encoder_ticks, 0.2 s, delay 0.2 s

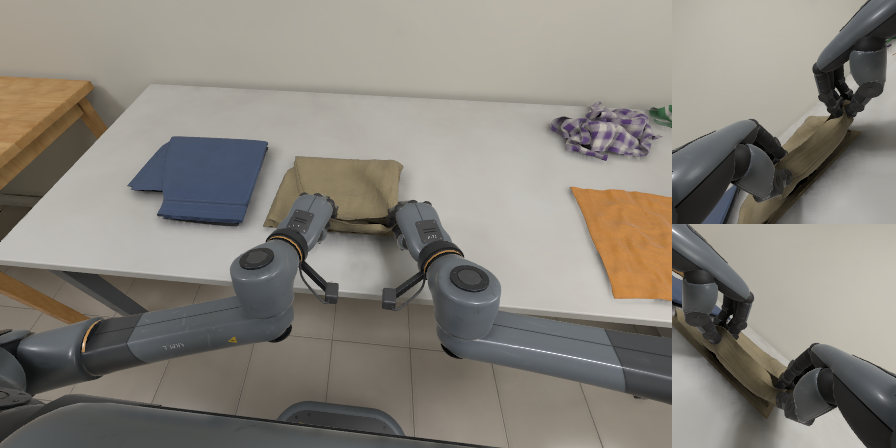R joints 28 67 -73 138 -29 -63 93, 469 -76 855, 52 13 -84, 82 21 54, 0, tips 17 45 121, 25 59 125, 6 57 124, -13 52 121. L joints 14 53 -60 135 -30 -63 76, 471 61 853, 52 -11 -84, -82 21 -53, 0, tips 16 -43 121, 24 -56 124, 6 -57 124, -13 -50 121. Torso joints 563. Base. Head 6 53. Camera 124 7 1310, 60 6 -80, 10 -100 0
2372,2807,1218,3616,1720,1332,3107,0,17,45,121,25,59,125,6,57,124,-13,52,121,2205,2646,1366,3588,1708,1333,2914,0,16,-43,121,24,-56,124,6,-57,124,-13,-50,121,563,0,0,2048,2113,2648

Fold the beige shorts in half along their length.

2344,2795,1200,3585,1636,1342,3146,0,20,63,112,24,42,118,6,50,121,-13,52,121,2168,2647,1355,3558,1619,1379,2963,0,20,-62,112,23,-40,117,6,-49,120,-13,-50,121,563,0,0,2048,2113,2648
